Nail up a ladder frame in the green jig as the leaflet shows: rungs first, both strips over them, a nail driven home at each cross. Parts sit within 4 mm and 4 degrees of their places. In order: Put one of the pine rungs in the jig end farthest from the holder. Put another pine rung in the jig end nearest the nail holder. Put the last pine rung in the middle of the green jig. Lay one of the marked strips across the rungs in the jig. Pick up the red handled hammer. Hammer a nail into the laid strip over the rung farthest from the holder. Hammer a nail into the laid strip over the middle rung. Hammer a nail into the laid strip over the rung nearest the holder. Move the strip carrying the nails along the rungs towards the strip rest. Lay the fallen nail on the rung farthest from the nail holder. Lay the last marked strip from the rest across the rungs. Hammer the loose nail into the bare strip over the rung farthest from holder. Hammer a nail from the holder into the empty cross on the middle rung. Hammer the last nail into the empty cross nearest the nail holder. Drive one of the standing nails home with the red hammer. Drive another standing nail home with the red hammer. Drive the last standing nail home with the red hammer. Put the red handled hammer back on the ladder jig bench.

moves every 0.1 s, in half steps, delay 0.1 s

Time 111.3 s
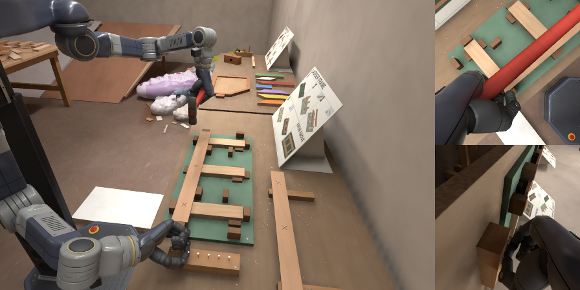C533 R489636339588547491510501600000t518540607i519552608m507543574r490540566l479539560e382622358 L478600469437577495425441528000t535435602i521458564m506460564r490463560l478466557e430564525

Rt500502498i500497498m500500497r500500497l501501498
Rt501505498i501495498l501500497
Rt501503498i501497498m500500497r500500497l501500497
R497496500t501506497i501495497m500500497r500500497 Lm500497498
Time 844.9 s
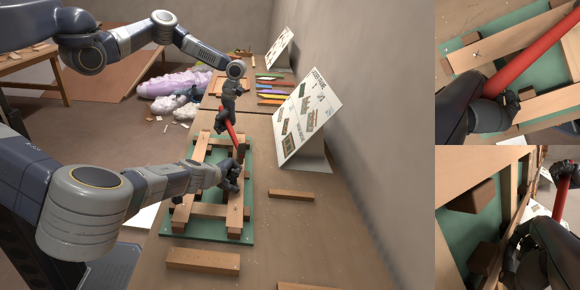C533 R521634396577564506492500600000t517540605i521550606m507544567r490542559l478541554e462561304 L499614457424561477438422500000t535435602i521458564m506460564r490463560l478466557e451537494

Rt501506498i500495498m500501498r500501498 L486552503514496500500e506512497
Rt501504498i500497499m500501498r500501498l500501498 L526346481445512503500e476480516
Rt500501499i499500500m500501500r500500499l501500499 L510444498483504498500i499499497m499499498r499493493e492488506
Rm500500502r500499502l501499501 L472642515549490492500e525522482
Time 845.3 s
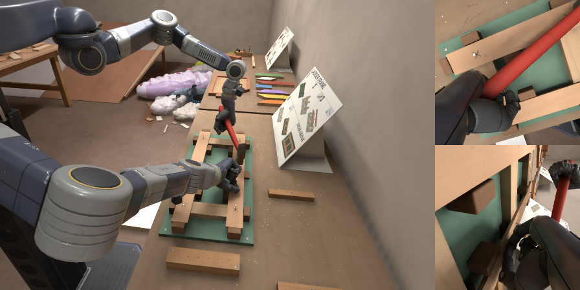C533 R521634396576564506492500600000t517540605i521550606m507545563r490543556l478542551e462561304 L499614457424561477438422500000t535435602i521458564m506459564r490463560l478466557e451537494

Rm500499503r500499503l501499503 L486552503514498500500e507510496
Rm500499503r500499503l501499503 L526348481445512503500e476482516
Ri500500501m500500502r500499502 L508444497484504499500m500500498e492492506
Rm500500502 L472642515549490492500e525524482
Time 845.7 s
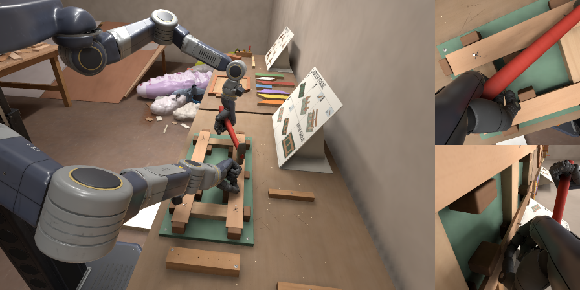C533 R521635396576564506492500600000t517539605i520550606m507544566r490542559l479541554e462561304 L499614457424561477438422501000t535435602i520458564m505459564r490463560l478466557e451537494

L486552503516496498500e506510497
L526346481445512503500i501499497m501499498r498493492e476478516
Rt501501500 L510438498482504499500i501499497e492488506
L472644515549490492500r499493492e525526482
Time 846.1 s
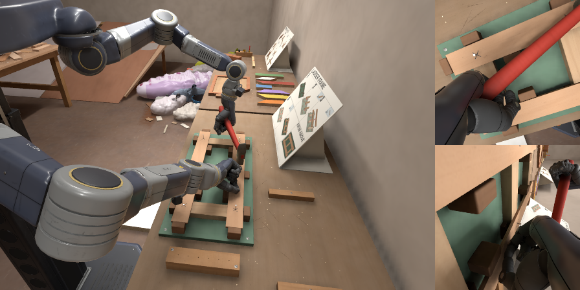C533 R521635396576564506492500600000t517539605i520550606m507544568r490541560l479540554e462561304 L499614457424561477438422500000t535435602i520458564m505460564r490463560l478466557e451537494

L480574506521496498500e511516494
Rr500500501 L525346480445512503500e475480518
Rt500502499l500500501 L531306482436514503500e479476513
Rt501505498i501497499 L511398488463510498500l499493490
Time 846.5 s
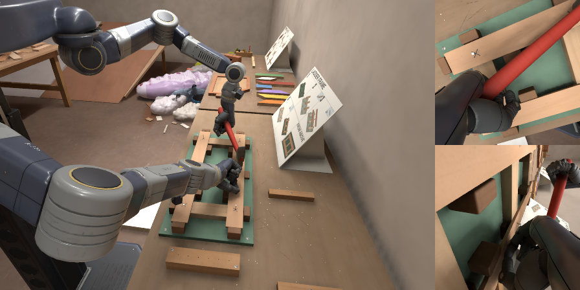C533 R521635396576564506492500600000t517539606i520550606m507544568r490541560l479540554e462561304 L499616457424561477438422499000t535435602i521457564m506460564r490463560l478466557e451537494

Rt501507497i501495498m500500498r500501498l500500499 L500476497
Rm500500497l500501498
Rm500500497r500501497 L500496497m499499498
Rt501506498m500501498r499501497l500501498 Ll500493490
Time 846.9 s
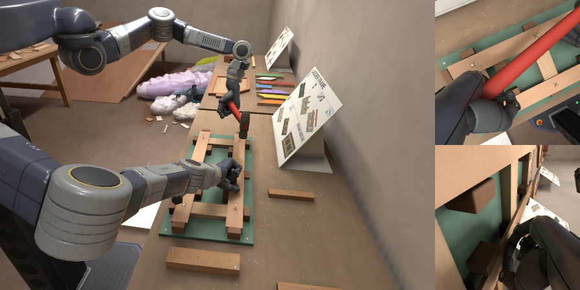C533 R521634396577564506492500600000t517540605i521550606m507544566r490542559l478541554e462561304 L500603456422557472438422513000t535435602i521458564m506460564r490463560l477466557e450536494

Rm500501498 L496510499503498497500i499499497
Rl500500498 L479616510539490493500e508514497
Rt501504498i499497498m500501498r500501498l500500498 L459722522575482491500e531530479
Rt501501499i499499500m499500500r501500500l501500500 L482580507525494497500i500499496e513512493
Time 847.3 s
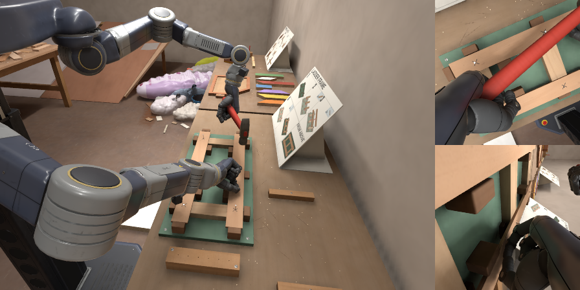C533 R521634396577564506492500600000t517541606i521550607m507545563r490543556l478542552e462561304 L499614457424561477437422500000t535435602i520458564m505460564r490463560l478466557e451537494

Rm500499502r500499502l501499502 L524352481446510501500r500493492e474482519
Rt501501499i500499500m500499504r500499503l501499503 L513424495476504499500e485488510
Rr500499503 L475636515546492492500e526522481
Rt500501499i500499500m500500503l500500502 L482578507524496498500m501499499l500493490e513516493
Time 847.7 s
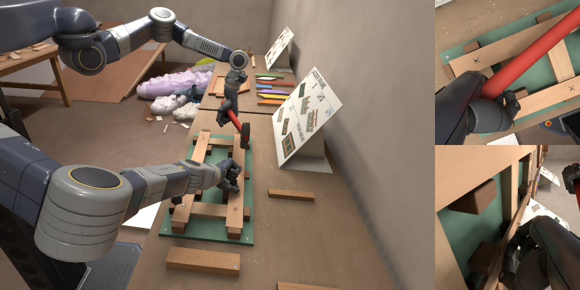C533 R521635396577564506492500600000t517539606i520551607m506544565r490542558l479541553e462561304 L499615457425562477437423499000t535435602i520458563m505460564r490463560l478466557e451536494

L525356480448512503500i501499497e476482516
Ri500500501 L515404493470506499500r499493493e483486512
Rr500500501 L475622512544492492500e524522484
Rl501499500 L473612511535494498500i500498498l500493491e521520487
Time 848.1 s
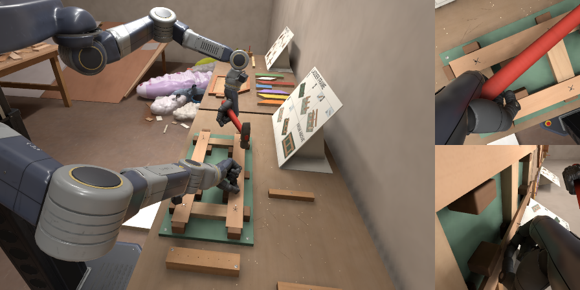C533 R521635396577564506492500600000t517539605i520550607m506544568r490542560l478541554e462561304 L499614457425562477436423501000t535435602i521459563m506460564r491463560l478466557e451536494

L518388484459510502500e482488513
L521374490459508502500e478482515
L485578507527494492500e517510488
L472636515544490495500e524520484
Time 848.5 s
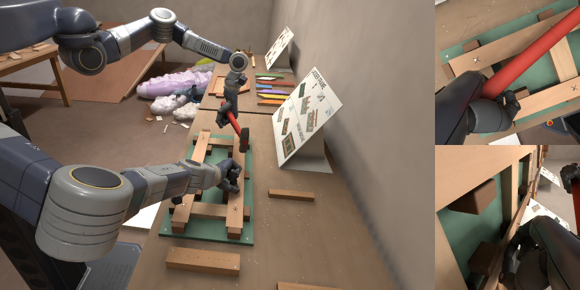C533 R521635396577564506492500600000t517539605i520550606m506544568r490542560l479540555e462561304 L499613457424561476437422502000t535435602i521458563m506460564r490463560l478466558e451536494

L510438490476506502500m499499498e492494506
L524354487452510504500e476482516
L494528500511498494500e507506496
L469648515549490495500e531526479
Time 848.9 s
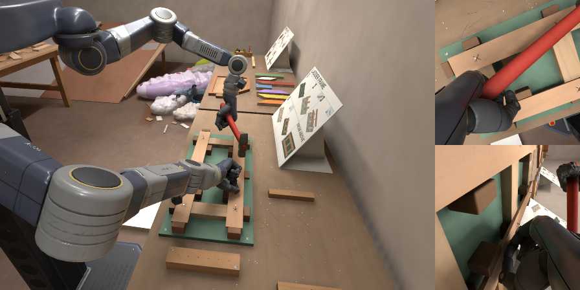C533 R521635396577564506492500600000t517539605i520550606m506544568r490542560l479540555e462561304 L499613457424561476437422502000t535435602i521458564m505460564r490463560l478466558e451536494

L498486496493502502500e499500501
L528340482446512504500r499493492e472478518
L501484499497502497500e496496502
L469654515552490492500l499493490e532526478
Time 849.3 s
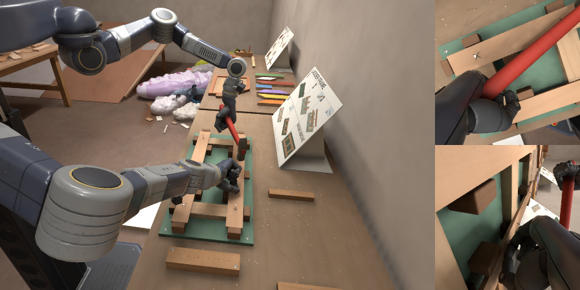C533 R521635396576564506492500600000t517539605i520550606m506544568r490542560l479540555e462561304 L499613457424560476438422502000t535435602i521458564m505460564r490463560l478466558e451536494

L489532500508498500500e506508497
L528338480444512504500m501499498e475480518
L510440496482504499500e492490506
L471646513549490492500e532526478
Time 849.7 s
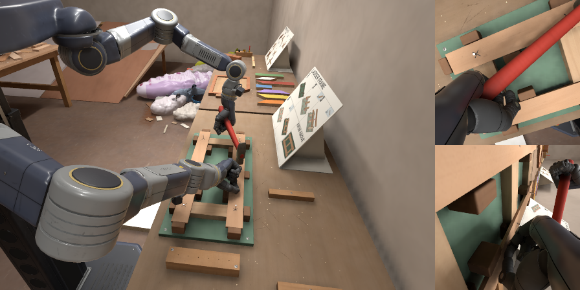C533 R521635396576564506492500600000t517539605i520550606m506544568r490542560l479540555e462561304 L499614457424560477438422501000t535435602i521457564m505460564r490463560l478466557e451536494

L482576505523496499500m500499499e515514490
L525352480448512503500e475482518
L515404493470506499500l500493490e483484512
L475622512542492493500e528520480
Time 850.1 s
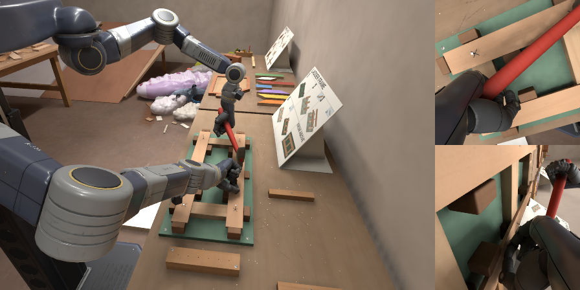C533 R521635396576564506492500600000t517539605i520550606m506544568r490542560l479540555e462561304 L499616457424561477438422499000t535435602i521457564m506460564r490463560l478466557e451536493

L475610509535494498500e521522487
L519386483459510502500e481488515
L521374490459508502500r499493493e478480515
L486576506527494492500e517512488
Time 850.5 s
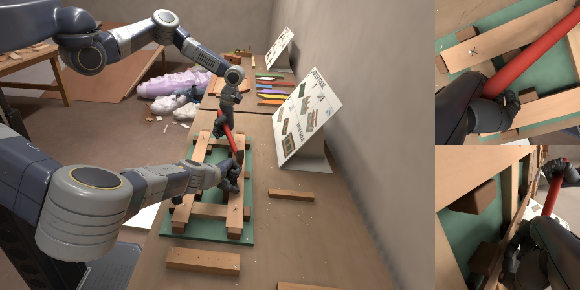C533 R521635396576564506492500600000t517539605i520550606m506544568r490542560l479540555e462561304 L498619458424561479438421496000t535435602i521457565m506460564r490463560l478466557e452537493

L471634513544492495500e524522484
Rt501502500i500499500 L508436488475506501500m499499498e489494509
L525354485452510504500e476482516
L494528500511498497500i499500496e511502491
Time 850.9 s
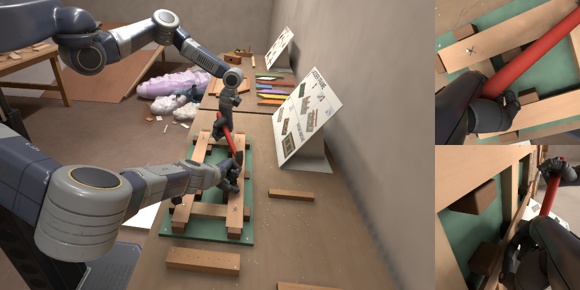C533 R521635396576564506492500600000t517539605i520550606m506544568r490542560l479540555e462561304 L497622458425562480437422494000t535435602i521457565m505460564r490463560l478466557e452537493

L469650515549490495500e533524477
L498488496493502502500e499502501
Rt500504498i500498499l500500501 L526340481446512504500e474482519
Rt501506497i501496498m500500499r500500499l500501499 L503482497496502496500e499498501
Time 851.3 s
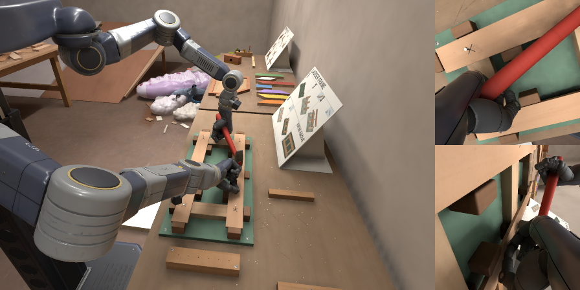C533 R521635396576564506492500600000t517539606i520550606m506544568r490542560l479540555e462561304 L497625458425563481437423491000t535435602i520458564m505460564r490463560l478466557e453537492

Rt501507497m500500497r500500497l500501498 L469654515552490492500i501499496m501499498l500493491e533526477
Ri501495498 L489534500508498500500e507506496
Rm500500497r500501497l500501498 L528338480444512504500i501498497e471478519
Rm500501498 L508440494483504500500e493490504
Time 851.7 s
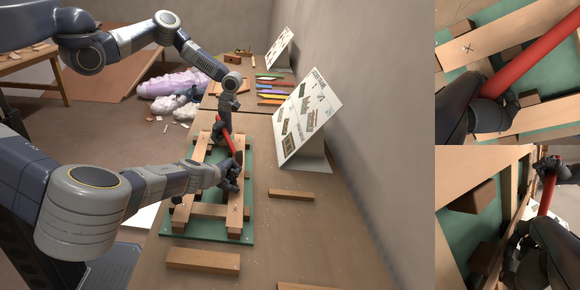C533 R521634396577564506492500600000t517540605i521550606m506544565r490542558l478541553e462561304 L497627458425564483437423489000t535435602i521458563m506460564r490463560l478466558e453537492

Ri499495498m500501498r499501498l500501499 L471648513551490493500i500499497e535526475
L482576505523496499500m500498499l500493490e514516491
Rl500500499 L526352478448512503500e474482519
Rt501503499i500497499m500500499r500501499l500500499 L515404493470506499500e482486513
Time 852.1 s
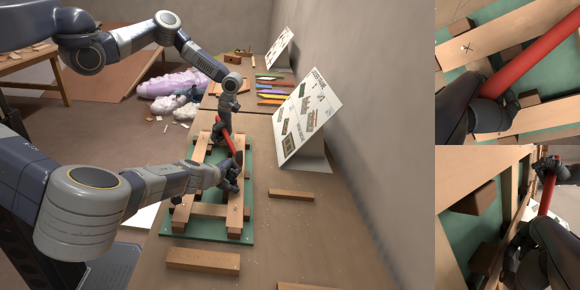C533 R521635396576564506492499600000t516540605i519550607m506545563r490543556l478542551e462561304 L496629458425564484437423488000t535435602i521458564m506459564r490463560l478466558e454538492

Rt501501500i500499500m500500501r500500501l501500501 L475624512541492492500r500493492e526520481
Rm500499503r500499503l501499502 L475612509535494498500e524520484
Rm500499504l501499503 L519386483459510502500e482486513
Rt501502499m500499503r500499503 L532302481435514504500m499500498r499493492e471476519
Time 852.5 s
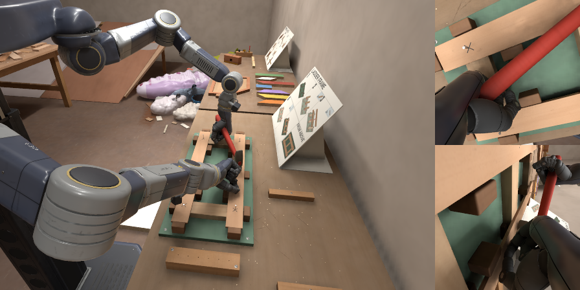C533 R521635396577564506492500600000t517539606i519550606m506545564r490543557l478542552e462561304 L496630459426565485436424486000t535435602i521458563m506459564r491463560l478466558e454538491

Ri501500500m500500502 L518376484458510498500l499493490e487490507
Rm500500502l500499501 L500466494484502499500e500504503
Ri500499500 L500494497
L500496497496500499500
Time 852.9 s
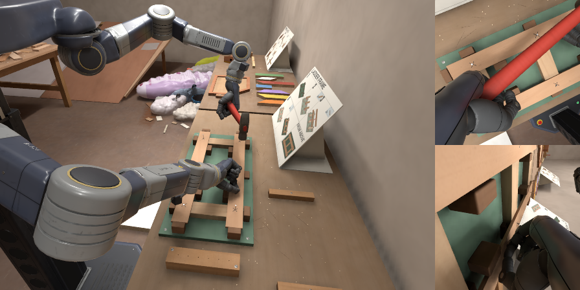C533 R521635396577564506492500600000t517539606i520551606m507544567r490542560l478541554e462561304 L500604456423557472438422513000t535435602i521458564m505459564r490463560l478466557e451534494

hold
hold
Lm501500497
L497506500500500497500
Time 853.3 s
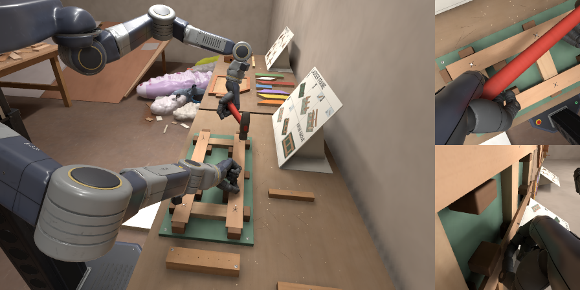C533 R521635396577564506492500600000t517539606i520551606m507544568r490541560l478540554e462561304 L500604456422556472439422513000t535435602i521458564m505459564r490463560l478466557e451534494

Rt500501499 L482612513535492495500e511514494
L462726525575484491500e538536475
L480592509528494494500m500499498e515518493
L524358481448510500500r499493492e472482520
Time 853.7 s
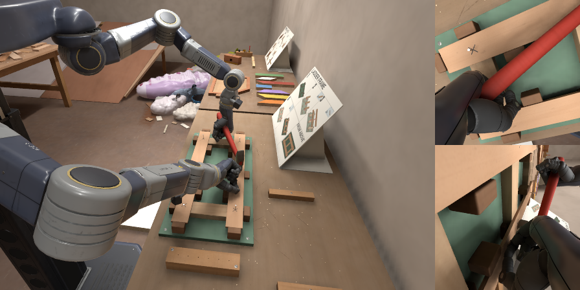C533 R521635396577564506492500600000t517539606i520550606m507544568r490541560l478540554e462561304 L496632459425564486437423485000t535435602i521458563m506460563r490464560l478466558e455538491

Ri500500501 L515406495470506499500l500493490e482488513
L476624513542492491500i499500496e526520481
L475612509535492498500
L519386483459510502500i500499497m499499499e481488515
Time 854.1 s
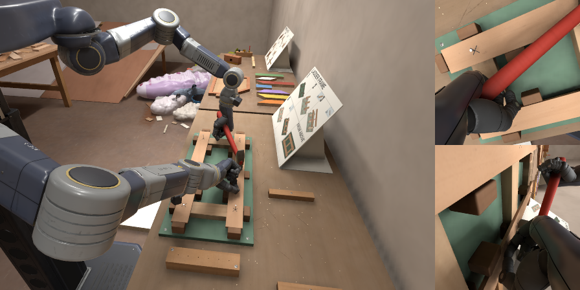C533 R521635396577564506492500600000t517539605i520551606m507544568r490541560l478540554e462562304 L495632459426565485437424485000t535435602i520459563m506460563r490464560l478466557e454537491

L521374490459510502500
L485578507527494492500m500499499e517512488
L471636513544490495500m500498499e525522482
L510436490476506502500e490494507
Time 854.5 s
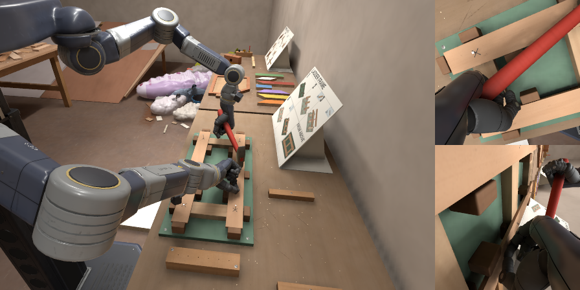C533 R521635396577564506492500600000t517539605i520551606m507544568r490541560l478540554e462561304 L496630459426565484437424487000t535435602i520459563m505460564r490463560l478466557e453537492

L524352487452510504500i500498498e475480518
L494528500511498494500r499493492l500493491e508504494
L471650513549490495500e532528478
L498486496493502502500m500499498e497502503
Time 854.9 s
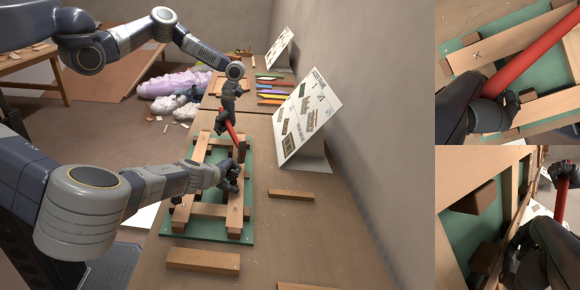C533 R521635396577564506492500600000t517539605i520551607m507544568r490541560l478540554e462561304 L496628459425565483436424489000t535435602i520458564m505459565r490463560l478466557e453536492

L527340484446512504500e474480519
Rt501502500 L501482499497502497500i501499497e501496499
L469654515551490493500e535526475
Ri500499500 L490534499508498500500e507508496
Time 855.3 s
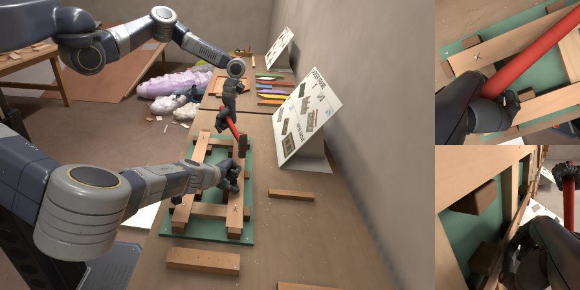C533 R521635396577564506492500600000t517539606i520551607m507544568r490541560l478540554e462561304 L497626459425564482436423491000t535435602i521458564m505459564r490463560l478466557e452535493

L528338480445510503500i500498497m500500498e472480520
Rt501503499i500498500r500500501 L508440497482504499500e490490507
Rt501505498i501496499m500500499r500500499 L471646513549492492500e533526477
Rt501507497i501495498m500500498r500501498l501501498 L482574505523496499500i500499497m501499498e514516491
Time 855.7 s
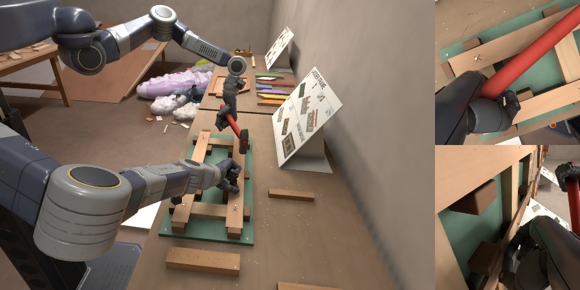C533 R521635396577564506492500600000t517539606i519551607m507544568r490541560l478540555e462561304 L497623459425564481436423493000t535435602i521458564m505460564r490463560l478466558e452535493

Rm500500497r500501497 L526352478448510503500e474482519
Ri500495498m500500497l501501498 L515402493469506501500e483484512
Rr500501498l500501498 L475620512542494493500e528520480
Rm500501498r500501498 L475610509535494498500e522520485
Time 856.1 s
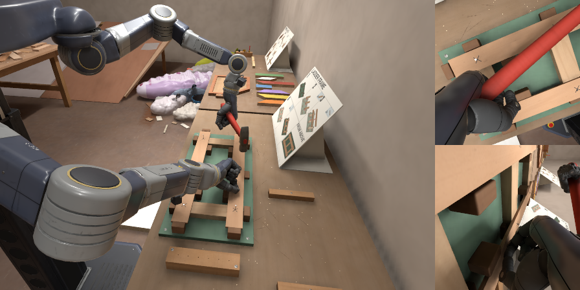C533 R521635396577564506492500600000t517540606i519550607m507544565r490542558l479541552e462561304 L498621459425563479436423496000t535435602i521458563m506460564r490463560l478466558e452534493

L519386483459508502500m499499499l499493490e481486515
Rt501504499i501496499m500501498r500501498l500501499 L521372490459508502500
Rt501501499i500499500m500500501r500500501l500500501 L486576506527496492500e517514488
Rt501501499m500499503r500499502l501499502 L472634512544492495500e525522482
